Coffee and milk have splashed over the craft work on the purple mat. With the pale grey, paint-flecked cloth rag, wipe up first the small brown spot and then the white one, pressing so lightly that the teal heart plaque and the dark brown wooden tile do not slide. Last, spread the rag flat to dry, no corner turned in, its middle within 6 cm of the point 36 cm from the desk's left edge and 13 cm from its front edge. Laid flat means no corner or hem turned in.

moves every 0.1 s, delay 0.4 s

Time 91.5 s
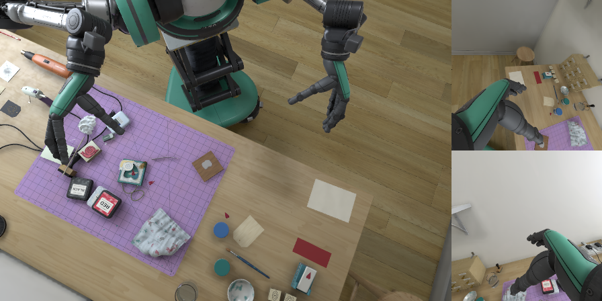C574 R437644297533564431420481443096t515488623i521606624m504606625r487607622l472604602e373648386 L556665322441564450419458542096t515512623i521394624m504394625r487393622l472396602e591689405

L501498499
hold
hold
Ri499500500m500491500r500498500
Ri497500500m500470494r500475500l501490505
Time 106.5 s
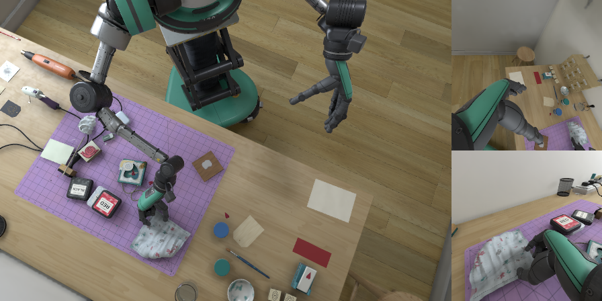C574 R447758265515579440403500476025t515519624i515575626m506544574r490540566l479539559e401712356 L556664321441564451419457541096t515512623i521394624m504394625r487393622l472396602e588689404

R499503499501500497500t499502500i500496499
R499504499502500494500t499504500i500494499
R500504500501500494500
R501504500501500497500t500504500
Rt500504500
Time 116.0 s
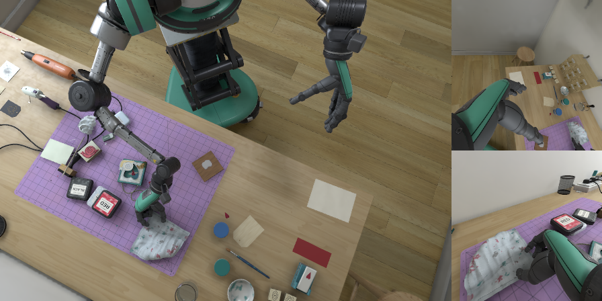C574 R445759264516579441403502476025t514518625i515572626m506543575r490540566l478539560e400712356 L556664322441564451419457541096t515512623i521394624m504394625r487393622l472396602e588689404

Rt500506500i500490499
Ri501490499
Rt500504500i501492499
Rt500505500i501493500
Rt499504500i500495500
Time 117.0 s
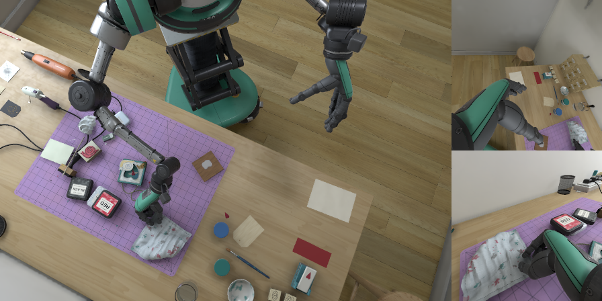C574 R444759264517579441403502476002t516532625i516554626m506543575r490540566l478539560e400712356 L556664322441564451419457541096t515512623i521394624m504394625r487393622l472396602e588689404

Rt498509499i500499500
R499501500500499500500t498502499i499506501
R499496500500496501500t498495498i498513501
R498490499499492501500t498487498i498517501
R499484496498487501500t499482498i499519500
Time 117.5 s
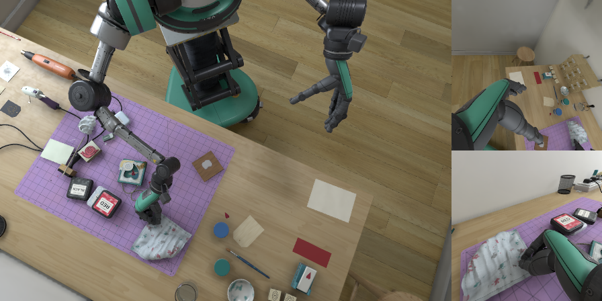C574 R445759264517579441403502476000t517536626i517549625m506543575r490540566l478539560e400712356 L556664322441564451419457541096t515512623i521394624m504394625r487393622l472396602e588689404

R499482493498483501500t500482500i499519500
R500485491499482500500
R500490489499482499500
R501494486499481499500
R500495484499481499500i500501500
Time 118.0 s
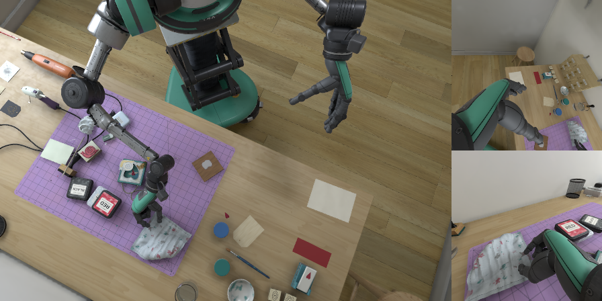C574 R444754263526578443409500459022t515521624i515572626m506544575r490540566l478539560e393708358 L556664321441564451420457541096t515512623i521394624m504394625r487393622l472396602e588689404

R500495484499481499500
R500495483499481499500
R501496483499481499500
R501496483500482499500e500491496
R501497483500482499500
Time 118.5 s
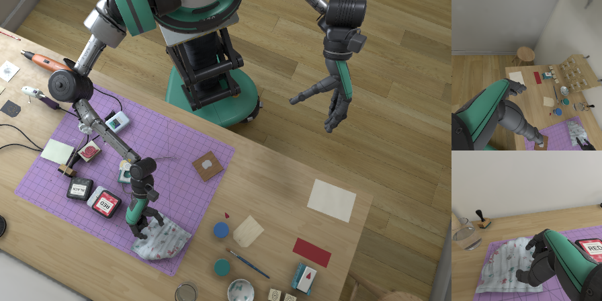C574 R446750256544577453427501432032t515514624i515579626m506544575r490540566l478539560e388703360 L556664321441564451419457541096t515512623i521394624m504394625r487393622l472396602e588689404

R501496483499482499500
R502497484499481499500
R502498484499481499500
R503499483499483499500
R506503483499485499500
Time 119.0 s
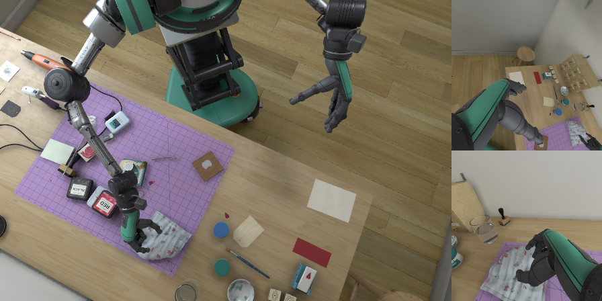C574 R447749248558575470453501412032t515514624i515579626m506544575r490540566l478539560e388700358 L556664321441564451419457541096t515512623i521394624m504394625r487393622l472396602e588689404

R509509483500488500500
R511516485500491500500
R510519490
R506517495
R501514498
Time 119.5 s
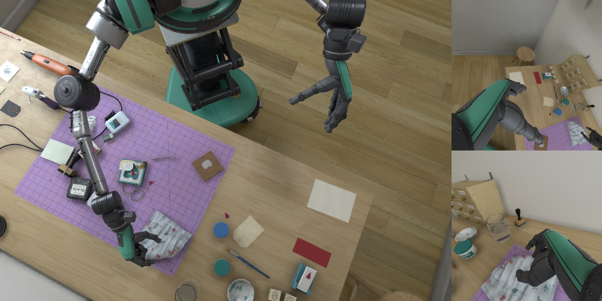C574 R449750240566574486479500402032t515514624i515579626m506544575r490540566l478539560e399701351 L556664321441564451419457541096t515512623i521394624m504394625r487393622l472396602e588689404

R499512500
R499508500
hold
hold
R500499501500499500500
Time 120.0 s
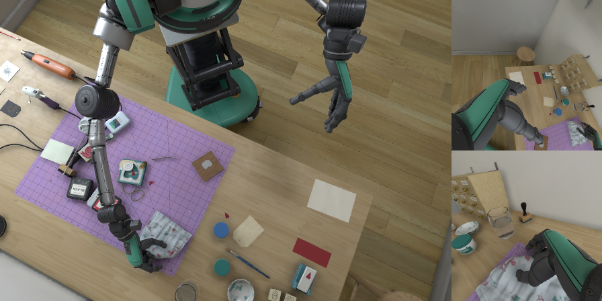C574 R452758237566574489483500401032t515514624i515579626m506544575r490540566l478539560e410705348 L556664322441564451419457541096t515512623i521394624m504394625r487393622l472396602e588689404

hold
hold
R501500500t500503500i500497500
Rt500505500i500495500
R500499500t500505500i500494500
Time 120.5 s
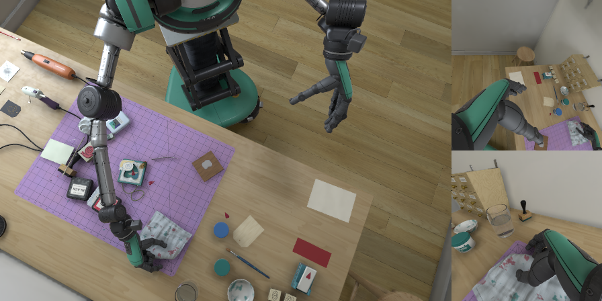C574 R452758237566574489484500401032t515514624i515579626m506544575r490540566l478539560e410706348 L556664321441564451419457541096t515512623i521394624m504394625r487393622l472396602e588689404

Rt500504500i500494500
Rt500504500i500494500
Ri500494500
Rt500504500i500494499
Rt500504500i500494499
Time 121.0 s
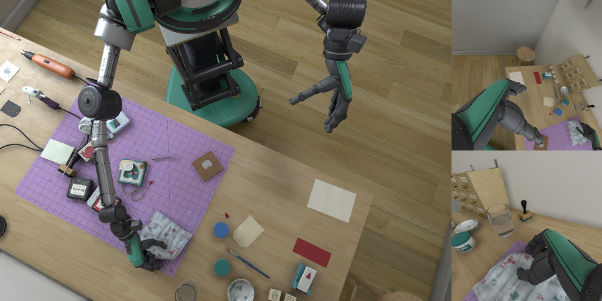C574 R452758237566574489484500401024t515519624i515573626m506543574r490540566l478539560e411705348 L556664321441564451419457541096t515512623i521394624m504394625r487393622l472396602e588689404

Rt500504500i500494500
Rt500504500i500496500
Rt500504500i500496500
Rt500504500i500495500
Rt500504500
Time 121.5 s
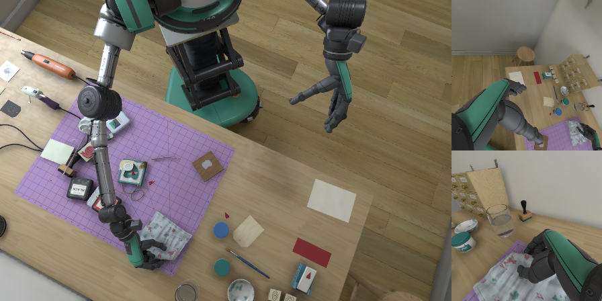C574 R452758237566574489484500401015t515525624i515565625m506543574r490540566l478539560e411705348 L556664321441564451419457541096t515512623i521394624m504394625r487393622l472396602e588689404

Rt500505500i501495500
Rt500505500i501495500
Rt500505500i501495500
Rt499505500i500495500
Rt499505500i500495500
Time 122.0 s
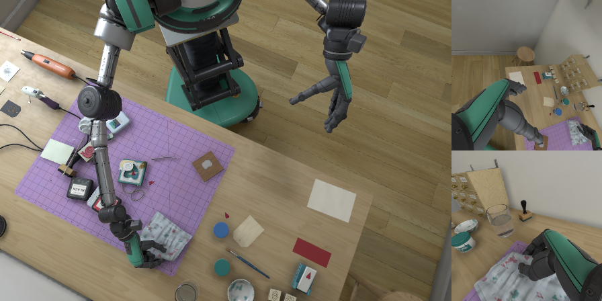C574 R452758237566574489484500401006t515530624i516558626m506543575r490540566l478539560e411705348 L556664321441564451419457541096t515512623i521394624m504394625r487393622l472396602e588689404

Rt500505500i501494499
Rt500505500i501494498
Rt500507500
hold
Rt501508497i501494498m500500499r500500499l500500499
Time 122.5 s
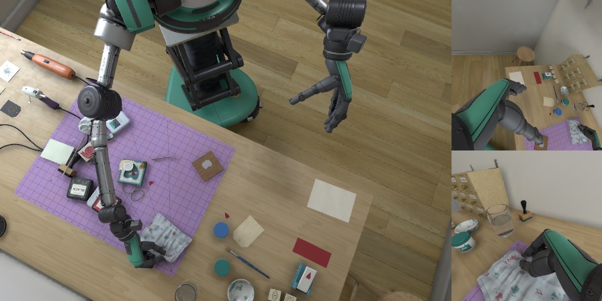C574 R452758237566574489484500401000t515536625i517552626m506543575r490540566l478539560e411705348 L556664321441564451419457541096t515512623i521394624m504394625r487393622l472396602e588689404

Rt501513495i502488496m501500497r500500497l501500497
Rt502517493i503484494
Rm500500497r500500497l501501497
Rt501517494m500500497r500500497l501500497
Rm500500497r500500497l500500498
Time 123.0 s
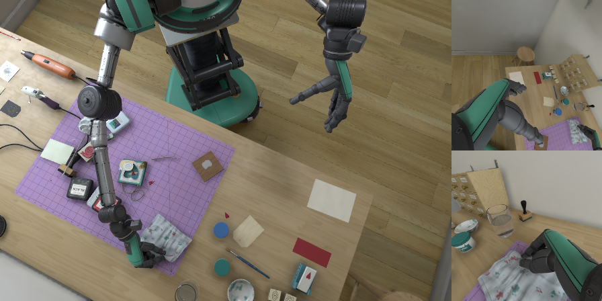C574 R452758237566574489484500401000t515537625i517551626m506544573r490540565l479539559e411705348 L556664321441564451419457541096t515512623i521394624m504394625r487393622l472396602e588689404

Rm500500497r500500497l500500498
Rm500500497r500500497l500500498
R500498500m500500497l500501498
R499490501m500500497r500501498l500501498
R498481503m500500497
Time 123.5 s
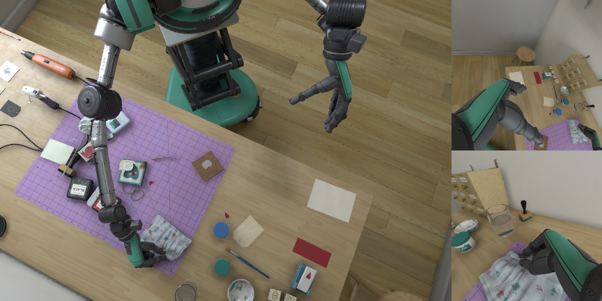C574 R452758237566574489484500401000t516538625i522550626m506544569r491540560l479540555e411705348 L556664321441564451419457541096t515512623i521394624m504394625r487393622l472396602e588689404

R498473506r499501499l500501499
R497469508m500501498r499501499l500501499e474484506
R496461513500501501500
R494455518500502501500m500501499r500501499
R493450522500502501500r500501499
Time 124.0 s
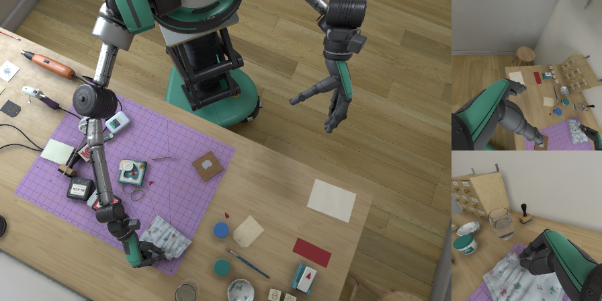C574 R452752238566574489484500401000t515539625i522550626m506544564r490541558l479541552e405703349 L556664321441564451419457541096t515512623i521394624m504394625r487393622l472396602e588689404

R492449525500502501500
R490451531501502502500r500502499
R488456537501503502500
R486465543501503501500
R484475548500502501500
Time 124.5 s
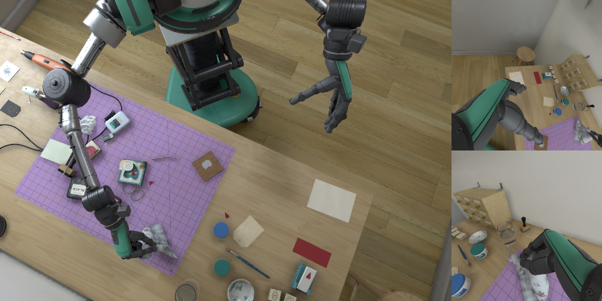C574 R449730247564575487480499402000t515539625i522550626m506545563r490542556l478542551e388692356 L556664321441564451420457541096t515512623i521394624m504394625r487393622l472396602e588689404

R482485552501502501500
R481490554501502501500
R481493555501502501500
R481493555501502501500e481469552
R483493552501502501500e486472552
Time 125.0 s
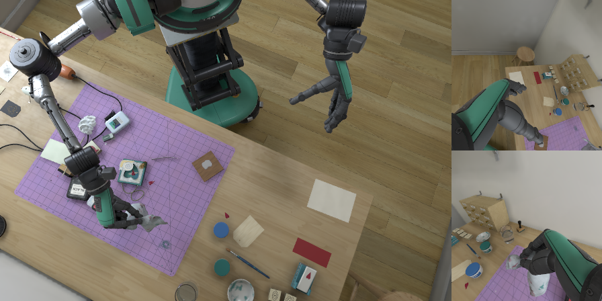C574 R441714269561577484475499403000t515539625i522550626m506545563r490543556l478542551e371679373 L556664321441564451420457541096t515512623i521394624m504394625r487393622l472396602e588689404

R484494546
R488496534501501501500
R492497521
R497498509
R499500503
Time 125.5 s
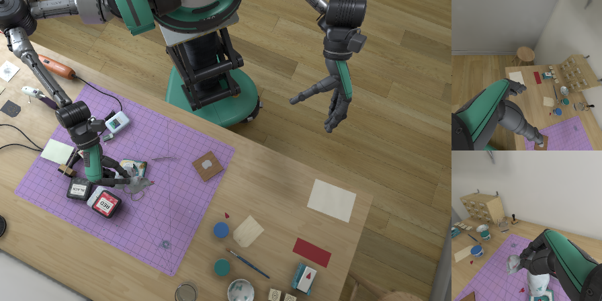C574 R432711296559578481470500404000t515539625i522550626m506545563r490543556l478542551e362664399 L556664322441564451420457541096t515512623i521394624m504394625r487393622l472396602e588689404

hold
hold
R500499500
hold
hold
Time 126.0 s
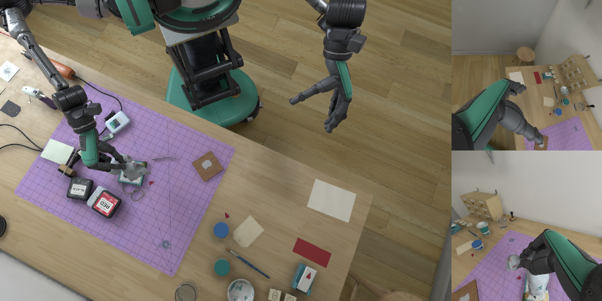C574 R430710302559579481470500405000t514539625i522550626m506545563r490543556l478542551e362661405 L556665321441564451419457541096t515512623i521394624m504394625r487393622l472396602e588689404

hold
hold
hold
hold
hold
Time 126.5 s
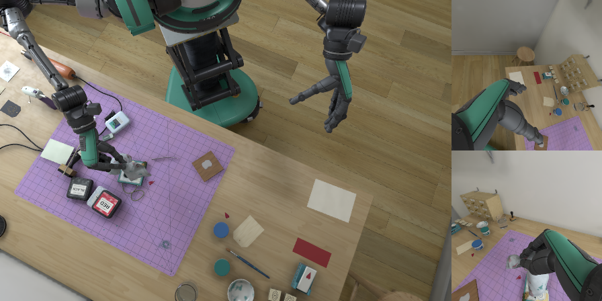C574 R430710302559579482470500405000t514539625i522550626m506545563r490543556l478542551e362661405 L556664321441564451419457541096t515512623i521394624m504394625r487393622l472396602e588689404

hold
hold
hold
hold
hold
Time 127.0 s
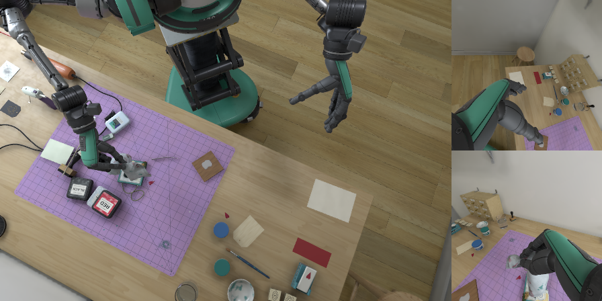C574 R430710302559579482470500405000t514539625i522550626m506545563r490543556l478542551e362661405 L556664321441564451419457541096t515512623i521394624m504394625r487393622l472396602e588689404

hold
hold
R493507503500504500500
R485516506500508501500
R481526509501511502500
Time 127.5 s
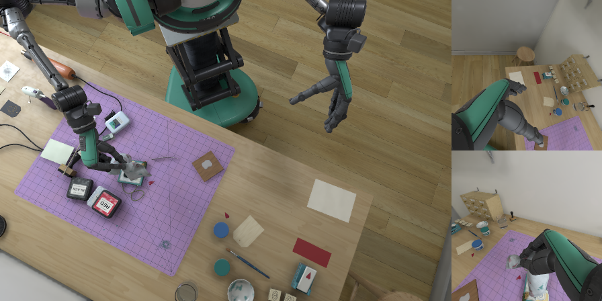C574 R430710302559579482470500405000t514539625i522550626m506545563r490543556l478542551e362661405 L556664321441564451419457541096t515512623i521394624m504394625r487393622l472396602e588689404

R481531510501513503500
R488535509501509502500
R495536508
R502537507
R506535507
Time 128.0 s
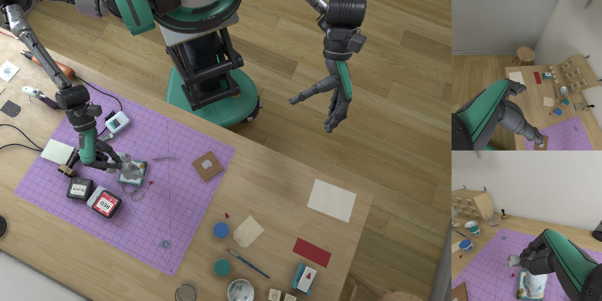C574 R423720305554580474457500410000t514539625i522550626m506545563r490543556l478542551e362660408 L556664322441564451419457541096t515512623i521394624m504394625r487393622l472396602e588689404

R508531507
R508527507
R508525507
R508524507
R507520505
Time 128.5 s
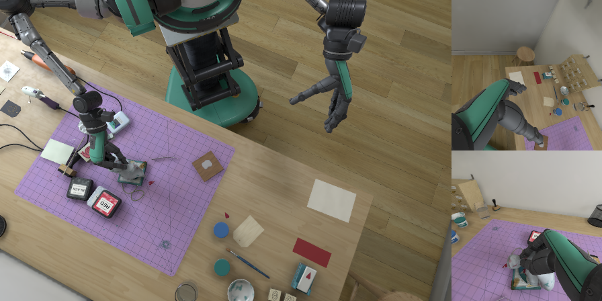C574 R423738308553581473454500411000t514539625i522550626m506545563r490543556l478542551e361666405 L556664321441564451419457541096t515512623i521394624m504394625r487393622l472396602e588689404

R505514504
R503508503
R501502501499500500500
R500500500
R500499500500500500500
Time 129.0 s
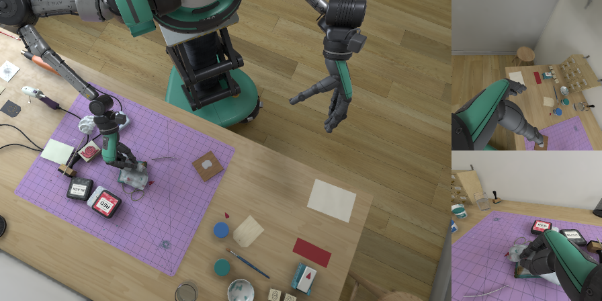C574 R427749311552581473454500411000t514539625i522550626m506545563r490543556l478542551e361670400 L556664321441564451419457541096t515512623i521394624m504394625r487393622l472396602e588689404

hold
hold
R503506501
R506512502
R509512502
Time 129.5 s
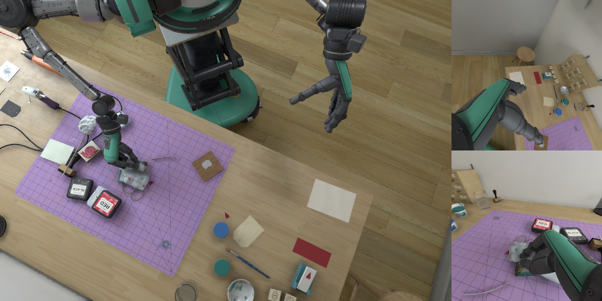C574 R427749311552581473454500411000t514539625i522550626m506545563r490543556l478542551e361671400 L556664321441564451419457541096t515512623i521394624m504394625r487393622l472396602e588689404

R511508502
R512504504
R511502506
R508500509
R504500512
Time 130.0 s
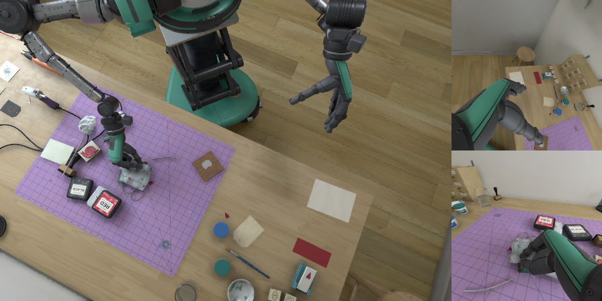C574 R431754312553581473454500411000t514539625i522550626m506545563r490543556l478542551e362673396 L556664321441564451419457541096t515512623i521394624m504394625r487393622l472396602e588689404

R498500512
R493500510
R489500506
R488500501e498499512
R489499495
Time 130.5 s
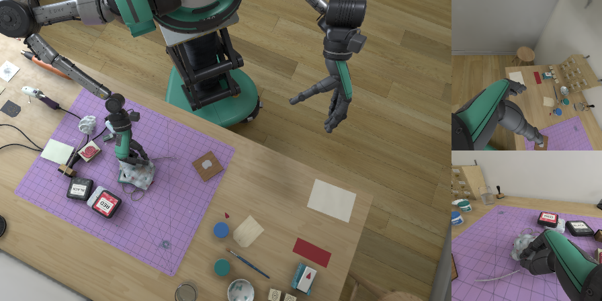C574 R434754317552581473454500411000t514539625i522550626m506545563r490543556l478542551e361673396 L556664321441564451419457541096t515512623i521394624m504394625r487393622l472396602e588689404

R491499491
R496499489
R502500489
R507500491
R510500496
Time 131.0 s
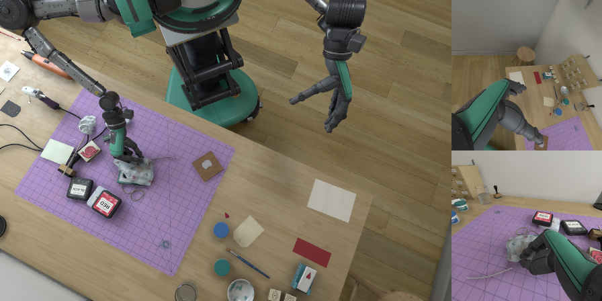C574 R428754316552581473454500411000t514539625i522550626m506545563r490543556l478542551e361672401 L556664322441564451419457541096t515512623i521394624m504394625r487393622l472396602e588689404

R512500503
R510500508
R507500511
R502500512
R496499509
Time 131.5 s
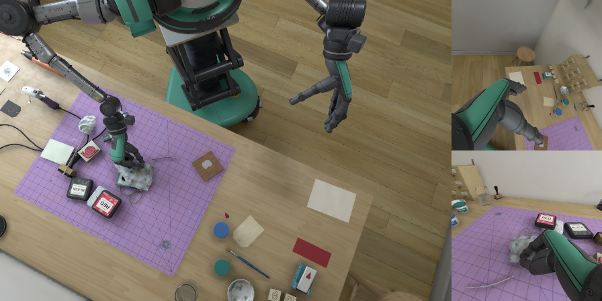C574 R432754313552581473454500411000t514539625i522550626m506545563r490543556l478542551e362674396 L556664321441564451419457541096t515512623i521394624m504394625r487393622l472396602e588689404

R490498504
R488494497
R488488490
R488481485
R487477484
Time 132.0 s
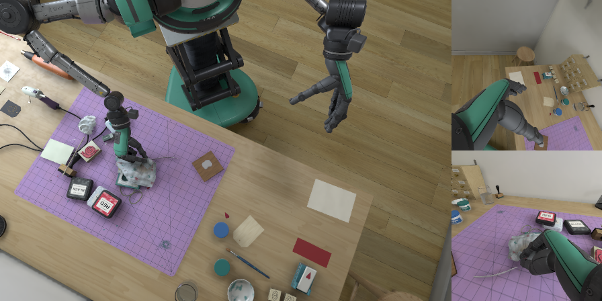C574 R432754318552581473454500411000t514539625i522550626m506545563r490543556l478542551e361673399 L556664321441564451419457541096t515512623i521394624m504394625r487393622l472396602e588689404

R486472484
R487471485
R489476488
R493484492
R496491496
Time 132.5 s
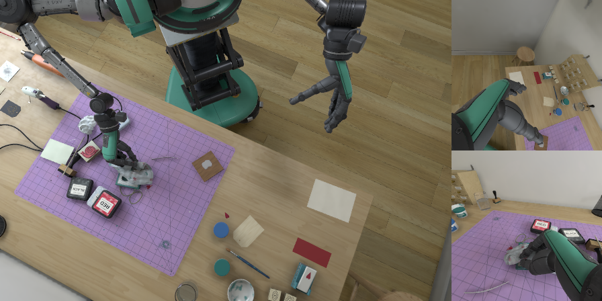C574 R425745311552581473454500411000t514539625i522550626m506545563r490543556l478542551e361668403 L556664321441564451419457541096t515512623i521394624m504394625r487393622l472396602e588689404

hold
hold
hold
hold
hold
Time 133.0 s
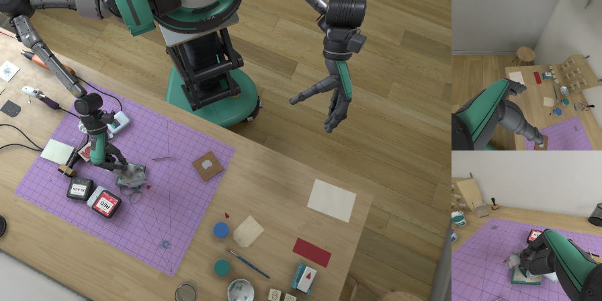C574 R422737307552581473454500411000t514539625i522550626m506545563r490543556l478542551e361665405 L556664321441564451419457541096t515512623i521394624m504394625r487393622l472396602e588689404

hold
hold
hold
hold
hold
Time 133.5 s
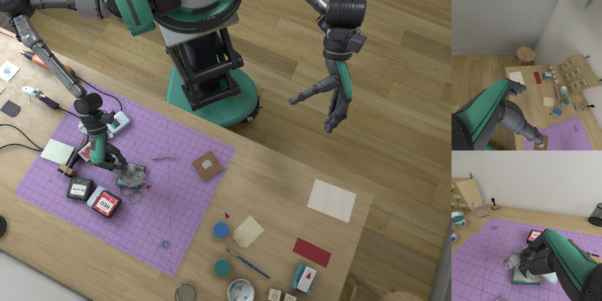C574 R422737307552581473454500411000t514539625i522550626m506545563r490543556l478542551e361665405 L556664321441564451419457541096t515512623i521394624m504394625r487393622l472396602e588689404

hold
R501508499
R501517498
R502525498
R501527498
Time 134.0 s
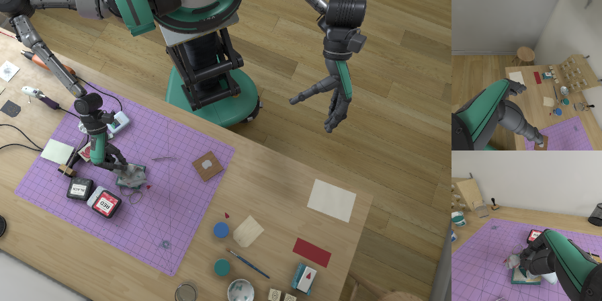C574 R422737307552581473454500411000t514539625i522550626m506545563r490543556l478542551e361665405 L556664321441564451419457541096t515512623i521394624m504394625r487393622l472396602e588689404

R501523498
R501518499
R500514500
R500511500
R500509500
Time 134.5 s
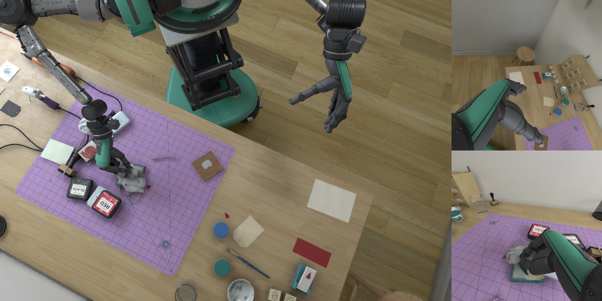C574 R423748306553581473454500411000t514539625i522550626m506545563r490543556l478542551e361670399 L556664321441564451419457541096t515512623i521394624m504394625r487393622l472396602e588689404

R500508500
hold
hold
hold
hold
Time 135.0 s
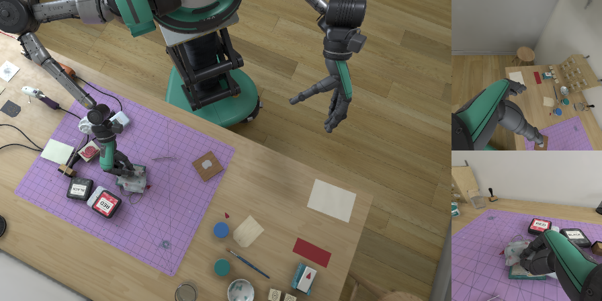C574 R423754306553581473454500411000t514539625i522550626m506545563r490543556l478542551e362672397 L556664321441564451419457541096t515512623i521394624m504394625r487393622l472396602e588689404

R501502501
R501503503
R502502504
R503500506
R503500506
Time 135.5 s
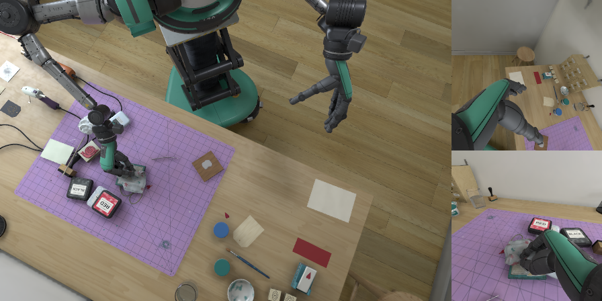C574 R423755306552581473454500411000t514539625i522550626m506545563r490543556l478542551e362673396 L556664322441564451419457541096t515512623i521394624m504394625r487393622l472396602e588689404

R502500505
R501500503
hold
Rt502511496i497491496
Rt501508498i496494498m500500501r500500501
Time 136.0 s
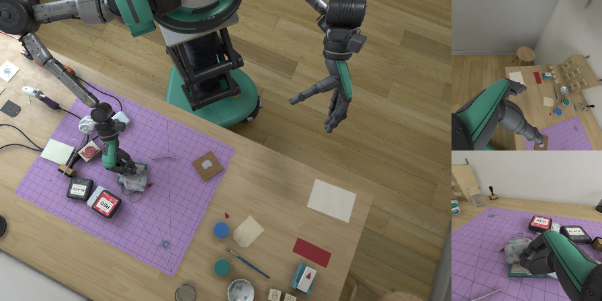C574 R424755309552581473454500411000t514539625i522550626m506545563r490543556l478542551e361673397 L556664322441564451419457541096t515512623i521394624m504394625r487393622l472396602e588689404

Rm500500502r500499501l500500501
Rr500499502
Rm500500502l501499502
R501500501
hold
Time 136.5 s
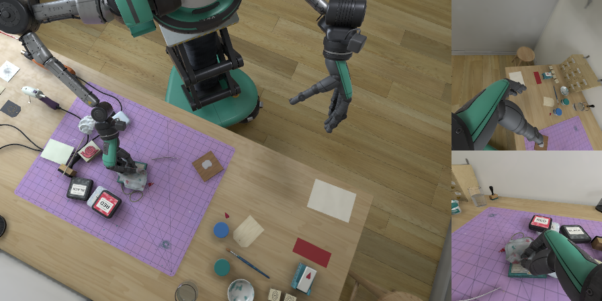C574 R424756309552581473454500411000t511540624i517552626m506545563r490543556l478542551e361672397 L556664321441564451419457541096t515512623i521394624m504394625r487393622l472396602e588689404

R501497502m500499501r500500501
R501489502
R500481501
R501476500
R501471499i502491497
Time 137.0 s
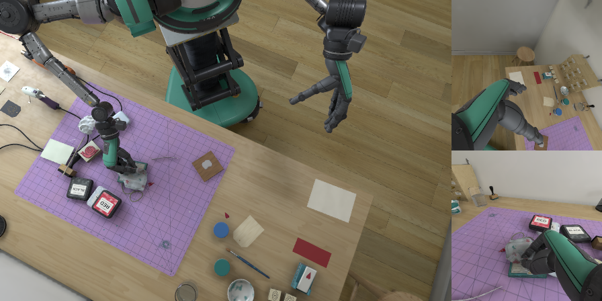C574 R424755309552581473454500411000t511540624i516552626m506545566r490542558l479541553e361672397 L556664321441564451419457541096t515512623i521394624m504394625r487393622l472396602e588689404

R501465499500499500500t505508498r500500499
R502459499500498500500m500500499e500486516
R503452498500497500500l500500499e501484516
R505449497500496500500t504509497i501490496m500501499e502483514
R509449497500495500500t504511497i501488496m500501499r499500499l500501499
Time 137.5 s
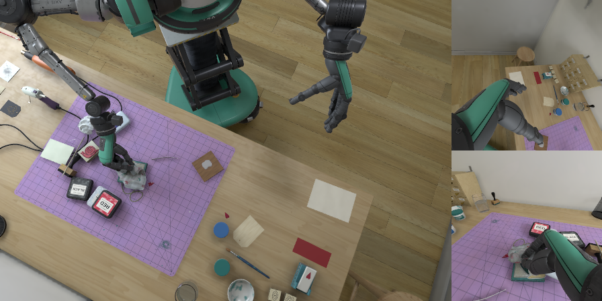C574 R425742309552581473454500411000t512540625i517552626m506544566r490542559l479541553e361667403 L556664321441564451419457541096t515512623i521394624m504394625r487393622l472396602e588689404

R518456495500493499500t504512496i501487495m500501498r499501498l500501499
R531469492500488499500t505513496i502486495l500501499
R543482489500483498500t505514495i503485494
R551491487500481498500l500500499
R555494486500481498500
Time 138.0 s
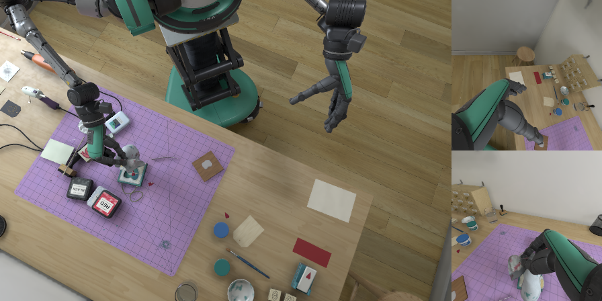C574 R429718308554581477461500408000t511540624i517552626m506545564r490542557l478541552e362660408 L556664322441564451419457541096t515512623i521394624m504394625r487393622l472396602e588689404

R556496487500481498500
R557497488500481498500
R557500490499482499500m500500499
R555503493499483499500
R552507496500485499500e527527461
